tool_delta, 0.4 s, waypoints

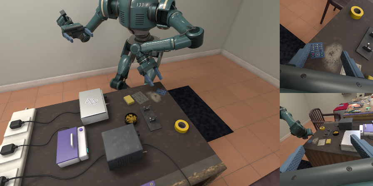R -318 309 800, 70 17 -70, -71 0 -71, 110. L 104 490 648, 55 69 -48, -67 2 -74, 72. Camera 574, 2 67 74, 100 -2 0

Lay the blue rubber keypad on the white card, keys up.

R500500500 L487489522525502476500
